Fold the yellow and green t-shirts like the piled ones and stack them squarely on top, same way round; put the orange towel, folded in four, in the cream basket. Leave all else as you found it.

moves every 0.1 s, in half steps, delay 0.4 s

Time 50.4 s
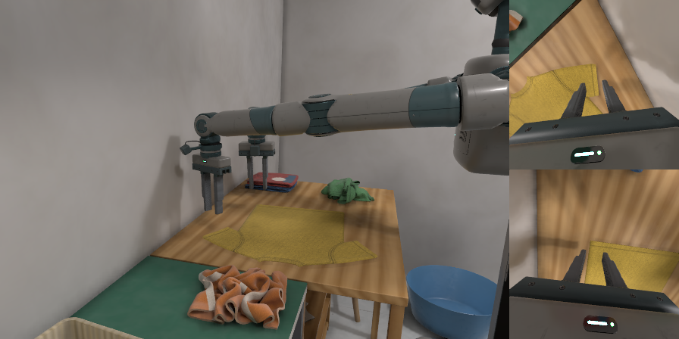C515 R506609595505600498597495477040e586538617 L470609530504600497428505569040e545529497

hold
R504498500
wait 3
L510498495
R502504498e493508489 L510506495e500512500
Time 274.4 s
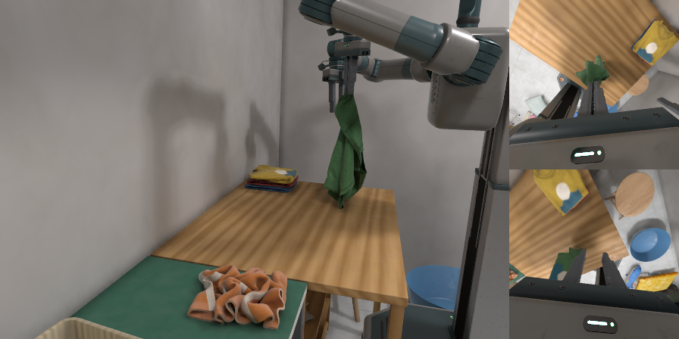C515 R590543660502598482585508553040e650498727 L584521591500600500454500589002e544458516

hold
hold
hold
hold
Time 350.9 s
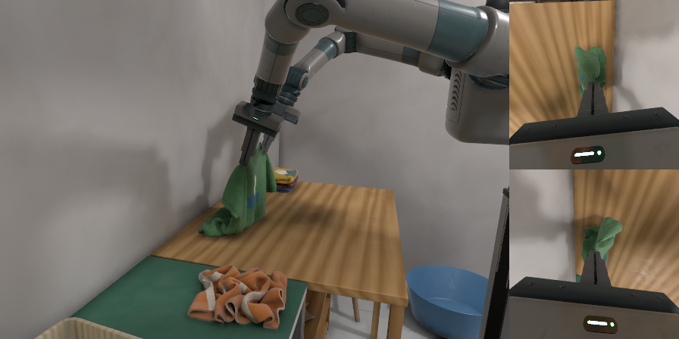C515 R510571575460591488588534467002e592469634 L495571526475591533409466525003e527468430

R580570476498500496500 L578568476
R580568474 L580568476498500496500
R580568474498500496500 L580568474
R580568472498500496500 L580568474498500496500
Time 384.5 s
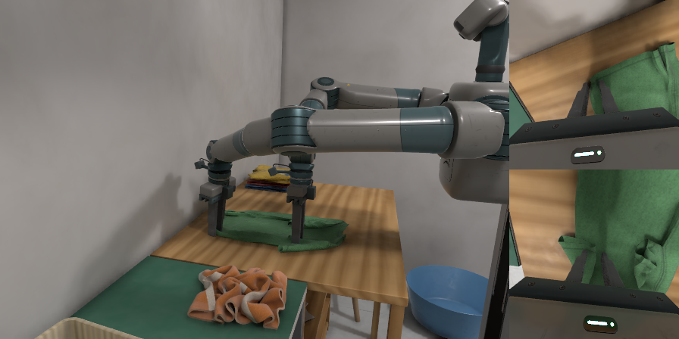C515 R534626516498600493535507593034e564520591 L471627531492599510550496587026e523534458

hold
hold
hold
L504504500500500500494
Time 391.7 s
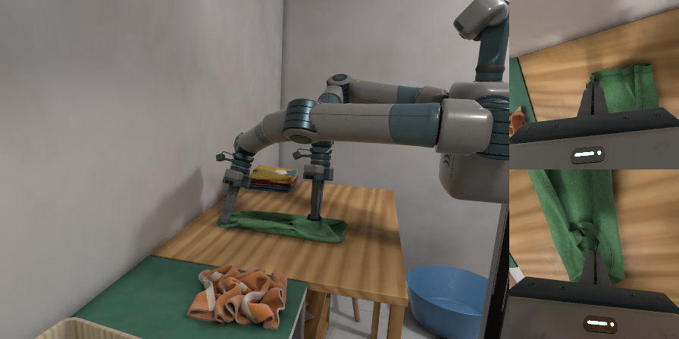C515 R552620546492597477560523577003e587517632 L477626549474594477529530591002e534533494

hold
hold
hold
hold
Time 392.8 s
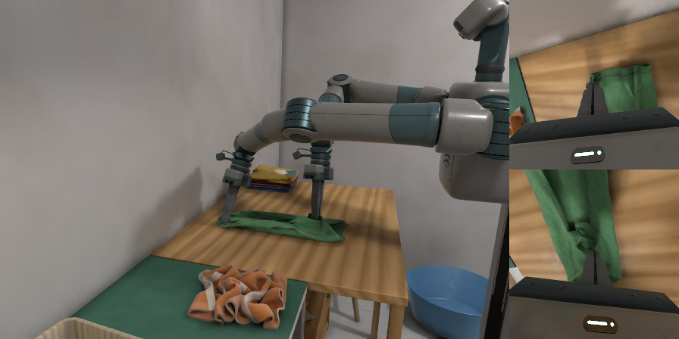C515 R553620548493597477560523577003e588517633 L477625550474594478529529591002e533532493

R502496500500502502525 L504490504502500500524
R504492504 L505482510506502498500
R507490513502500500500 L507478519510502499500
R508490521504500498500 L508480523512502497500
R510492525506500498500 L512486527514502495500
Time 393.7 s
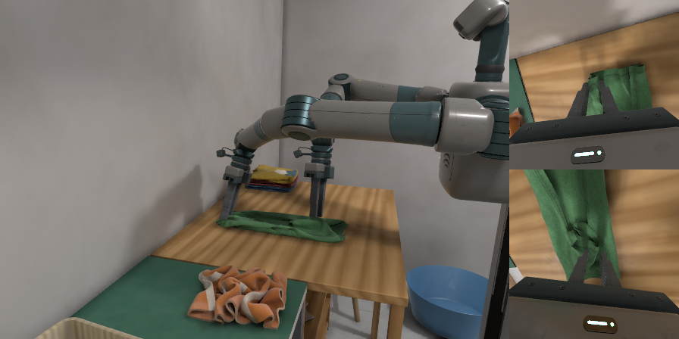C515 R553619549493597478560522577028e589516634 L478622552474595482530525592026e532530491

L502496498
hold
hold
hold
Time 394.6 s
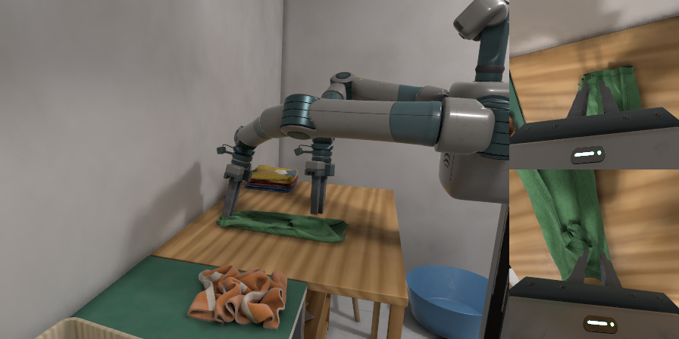C515 R554618553494598480560520577028e591515636 L479621556476597489531518593026e532530490

R528456526506520494500e523462512 L542416449523480488500
R530454530506522494500e529462516 L552418444523476486500
R534460531504524494500e531466516 L567440441521470486500
R534466531504524494500e531476518 L579462440517464485500
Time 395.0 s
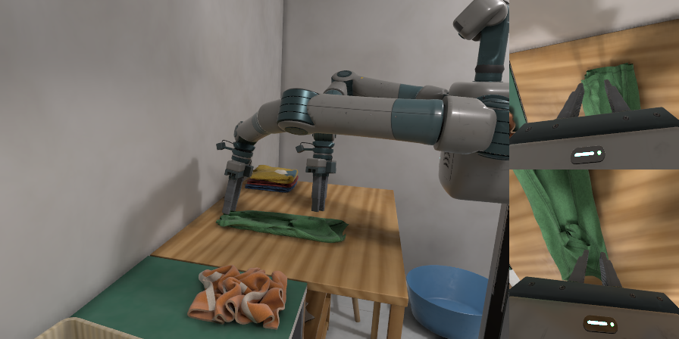C515 R556616555494598481564518575028e592514637 L481616553479598493528513595050e530526484

R534474531504524496500e531482520 L587484440513460487500e495470411
R532478527502522496500e529488520 L591492441511458487500e498476422
R530482524502520498500 L593498443509458487500e499478428
R528484522502520498500 L596498445509458487500
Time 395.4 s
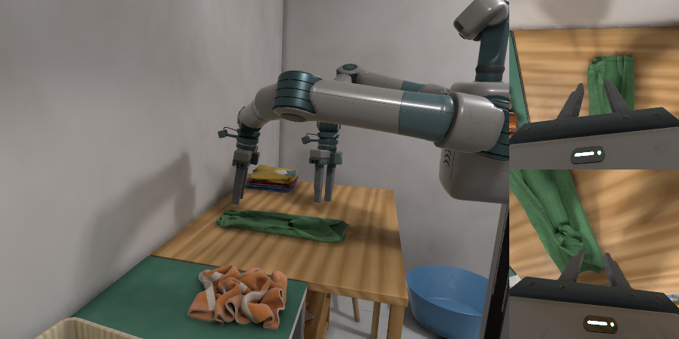C515 R560610559494599485572515568050e597507639 L488605546485599502518501598050e525516466

R526486522502520498500 L598500447507458488500
R525488520502520498500 L600500447505458488500
R527490520502520500500 L602500450505458490500
R527492518502520500500 L606500452503458490500
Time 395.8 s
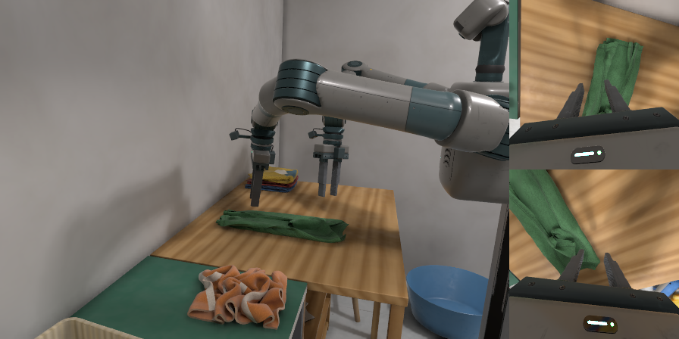C515 R566606565494599487581512558050e602504643 L503603536490599507492492599050e525511452

R527494518502522500500 L610500454503460490500e506482470
R525496516502524498500 L611500458501462492500
R525498514502524498500 L613502464499464492500
R523500512500524498500 L615506471498466494500
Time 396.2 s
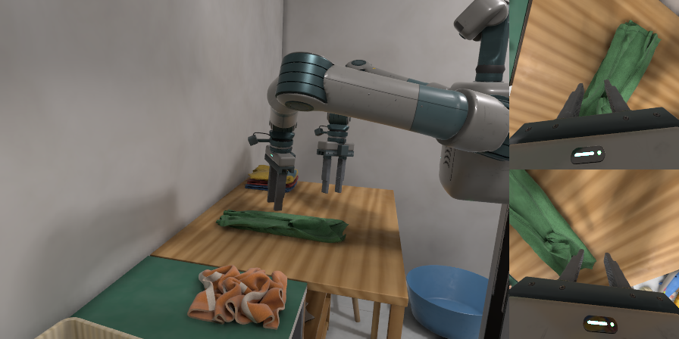C515 R569604568493599488587511548050e607503646 L519603528493599509469489595050e525508442

R521502512500524500500 L614512475498468494500
R521506512500526500500e513502509 L614518479496470496500e497500534
R523508510500526498500 L614526483496470496500e496506548
R521510508500528498500 L605536488496470498500e495514562
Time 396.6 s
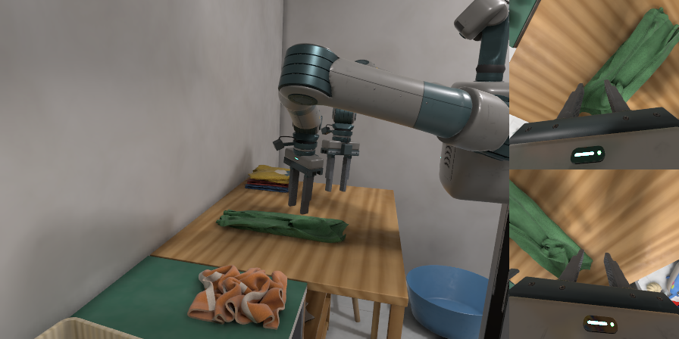C515 R573604571493599490592510537050e610503648 L537603521495600508449490586050e526504438

R520514502500528498500 L585558492498470498500
R516518495500526498500 L558576498498472500500
R511518491500520498500 L534580501498478500500
R507514488498514498500 L516570501500486500500
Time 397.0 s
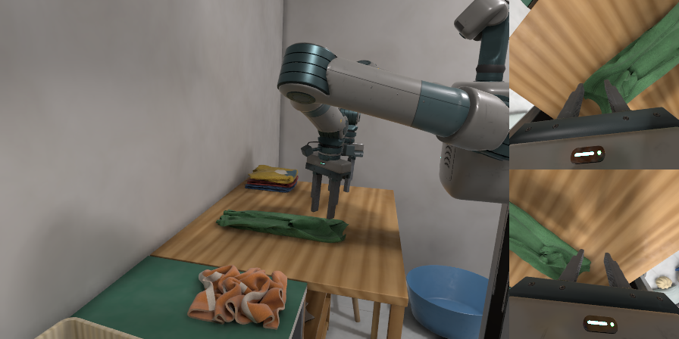C515 R577605573492599491597510523050e613503650 L554607518496600506435493576050e526504442

R505508490 L508544501
L504522498
hold
hold
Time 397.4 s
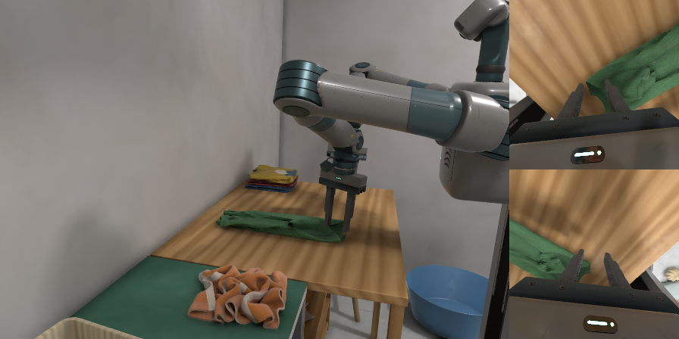C515 R579608573492599492599509509050e612505650 L564618518495600504425494566050e525512452

hold
hold
hold
hold
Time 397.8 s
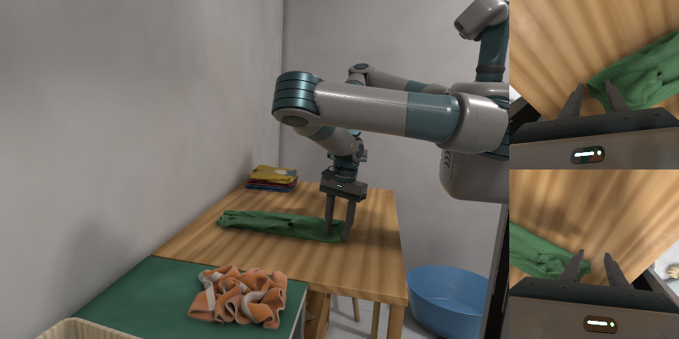C515 R579608572492599492599509507050e612506650 L564622518495600505424493564050e524517453

L500498500
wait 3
L502512500
L502524500
L502524500e499516510
Le500508506
hold
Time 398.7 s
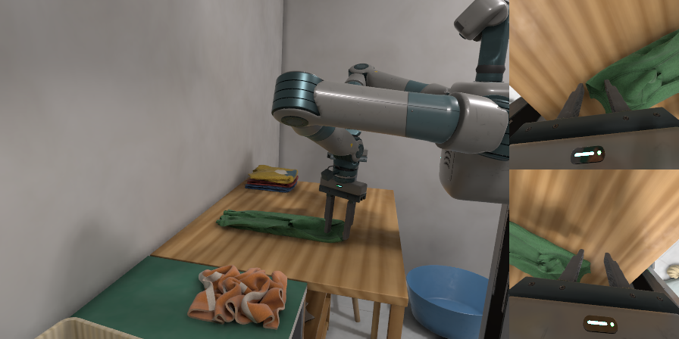C515 R579608572492599491599509507050e612507650 L564622519495600505424493564050e524517453

hold
hold
hold
L500500498
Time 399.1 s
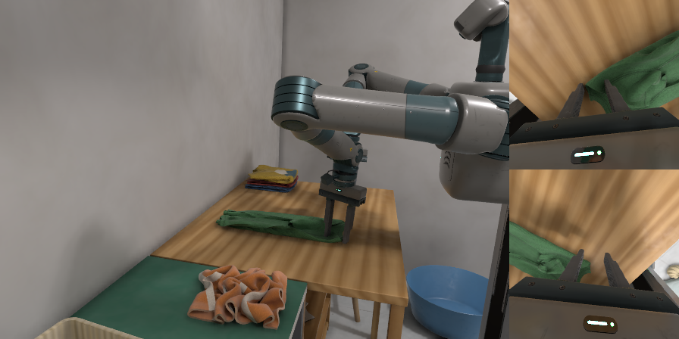C515 R579608572492599491599509507050e612506650 L564626519495600505424494564050e524519455

L500502498
L500504500
L502506500
L502506500
L502506498
L500504498
L500504498
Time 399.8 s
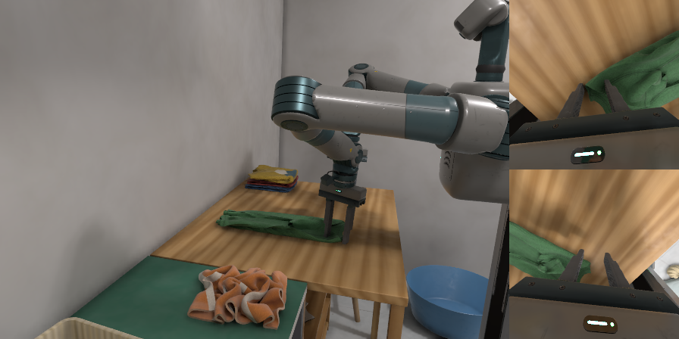C515 R579608572492599491599509507050e612506650 L564626519495600505424493564050e524519455

L500504498
hold
hold
L500502498500498500484
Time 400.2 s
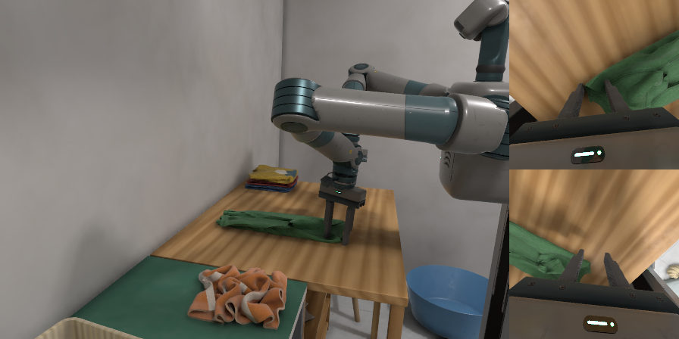C515 R579608572492599491599509507050e612506650 L564627519495600505424493564050e523520455

L496502504500498502500
L492502505502500502497
L492502505502500502490
hold
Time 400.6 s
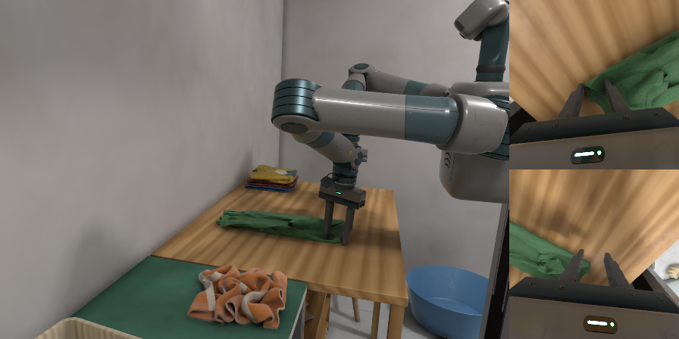C515 R579608572492599491599509507050e612506650 L564628519495600505424493564045e523521455

L498502500500500500510
L500502500
hold
hold
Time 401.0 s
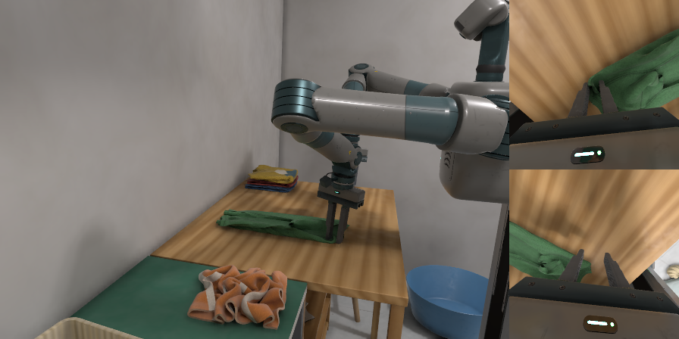C515 R579608572492599491599509507050e612506650 L563628520494600506424492564024e523521455

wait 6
L502502498500500500490
L498502502502500500490
L494504506502500502490
L491502507502500502490
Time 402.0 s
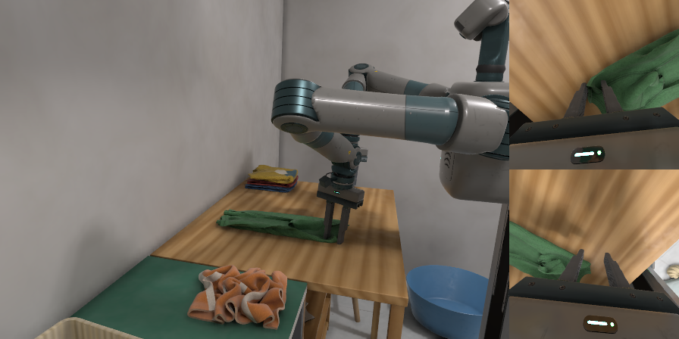C515 R579608572492599491599509507050e612506650 L562628520494600506423492564034e523521455

hold
L496504502500500500503
hold
hold
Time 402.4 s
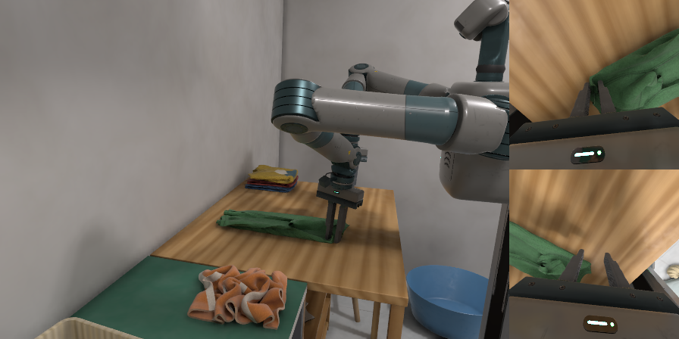C515 R579608572492599491599509507050e612506650 L562628521493600506423491564016e523521455

hold
hold
L500502500500500500491
L496502504500500500491
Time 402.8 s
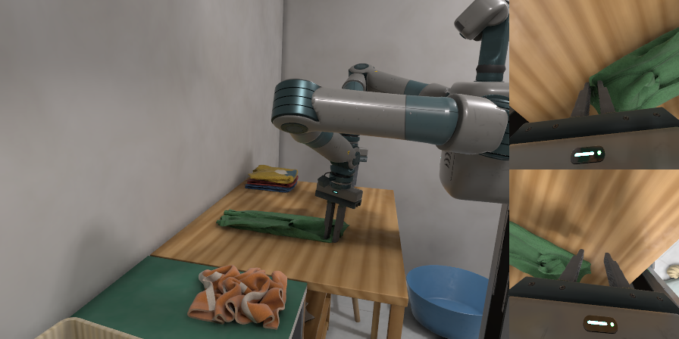C515 R579608572492599491599509507050e612506650 L561628522493600506424490564018e523521455

L494504506500500500495
L494504506500500500495
hold
hold
hold
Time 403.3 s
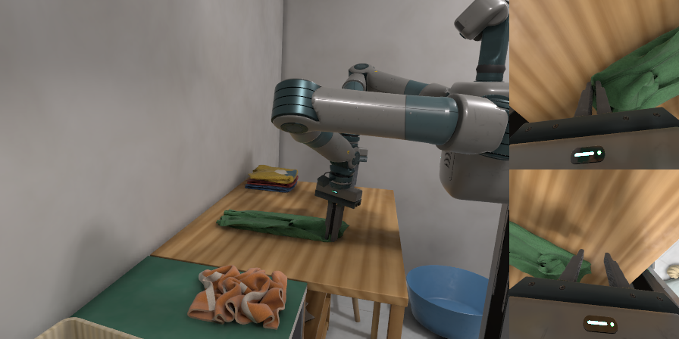C515 R579608572492599491599509507050e612506650 L561627522493600506424490564009e523521455

L500502498
hold
R500502494502500500500 L500502498504498498500
R497504486 L502500498508494497500
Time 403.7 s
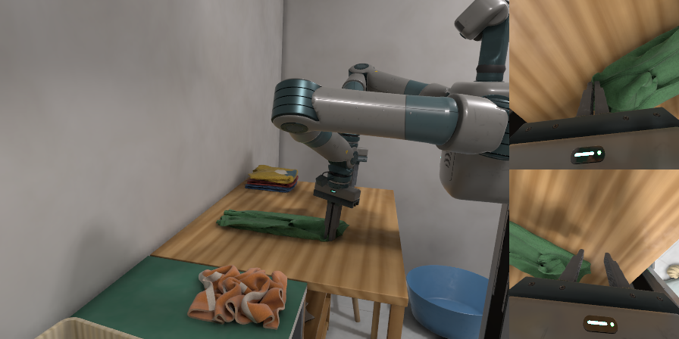C515 R579608572492599491599509507050e612506650 L560627523493600506424490564004e524521455

R494512471504500500500 L502498498515488493500
R489518457504500500500 L502494498521482490500
R486526445506500498500 L502492498525480486500
R485528437506500498500e413514433 L500492498527480486500
R483530433508500499500e407514425 L500492498527482486500
R483528431508500501500e410516417 L502494498527486488500
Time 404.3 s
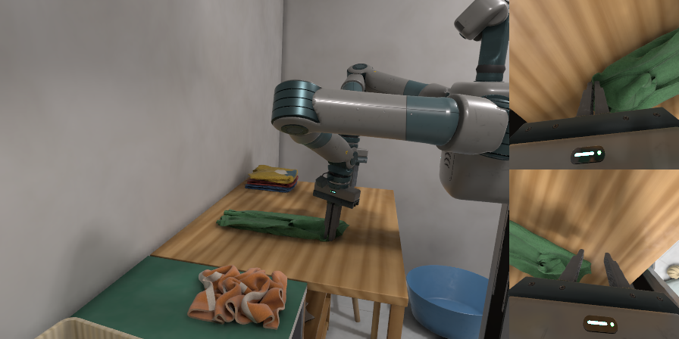C515 R579609571492599492599509507050e609507648 L560627523494599509422490562004e523522452

R485534435506500500500e420526422 L502494498523490490500
R486542443506500500500 L502496498519492491500
R489546459 L502498500513494493500
R496544476
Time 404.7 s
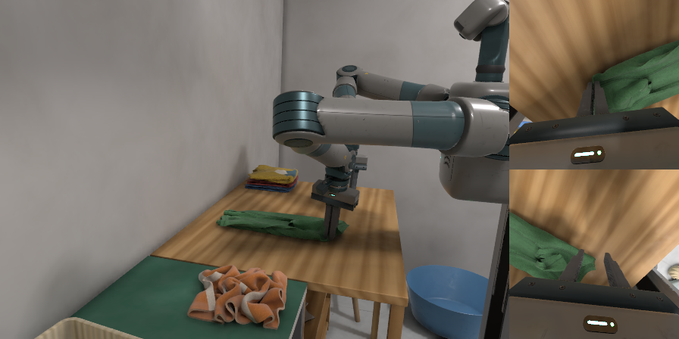C515 R576614561493600496599507508050e596509638 L559626523500597523415488551004e523527439

R499532490
hold
hold
hold
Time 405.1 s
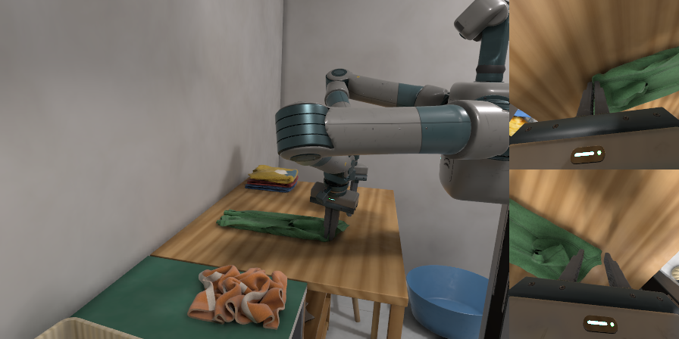C515 R574619553493600500599507508050e583513627 L559626522503594533412487545004e524531428

hold
hold
hold
R502500500
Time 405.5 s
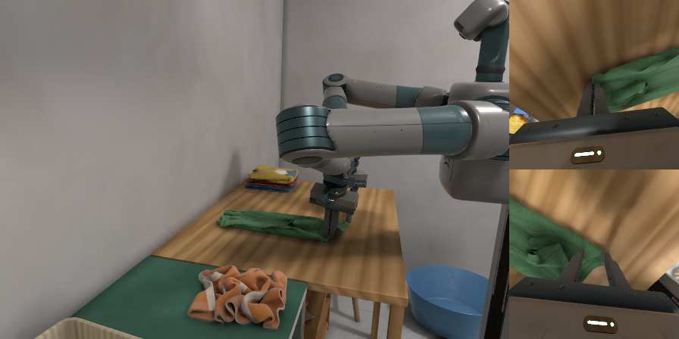C515 R573624551493600500599507508050e582517625 L560626523504594535411487544004e524531427

L504500502
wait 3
R508504501
R510508501
R510508501
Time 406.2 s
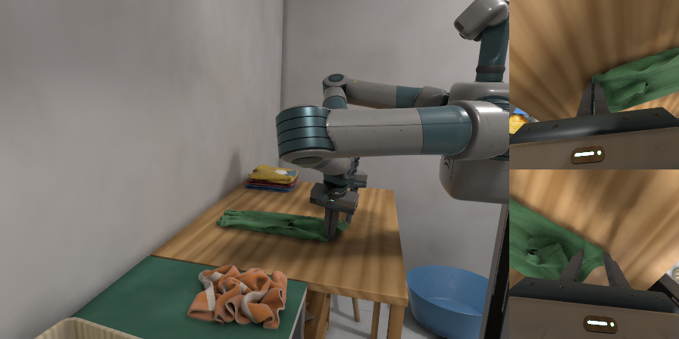C515 R573624551493600500599507508050e582517625 L560626523504594535411487544004e524532427

hold
hold
hold
hold
R502500500
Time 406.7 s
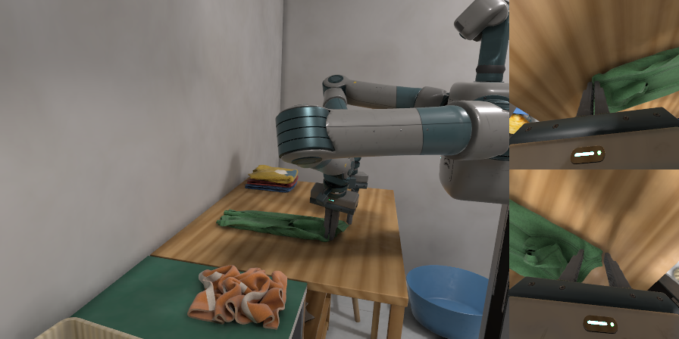C515 R574625551493600500599507508050e582519626 L560626523504594535411487544004e524532428

R502502500
R502504500
R502506500
hold
R502504498
R502504498
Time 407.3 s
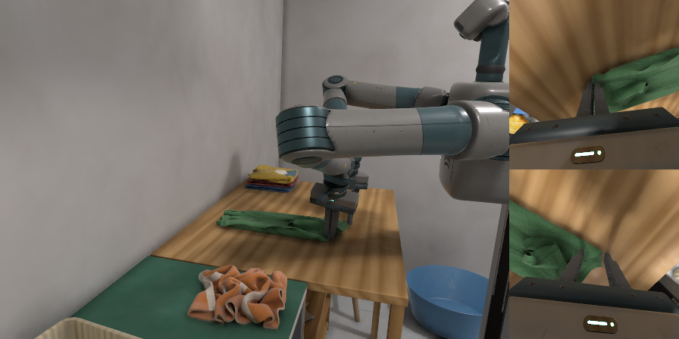C515 R574626551493600500599507508050e582519626 L560626523504594535411487544004e524532428

R502504498
R502504500
R502504500
hold
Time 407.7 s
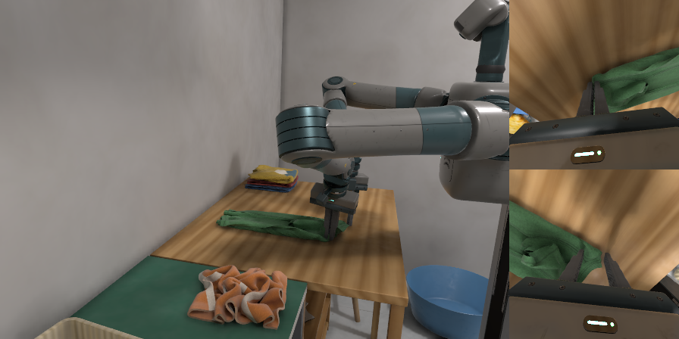C515 R574627551493600500599507508050e581520626 L560626523504594535411487544004e524532428

hold
R500502500500500500484
R494502500500500502500
R486502499
R488502499500500502500
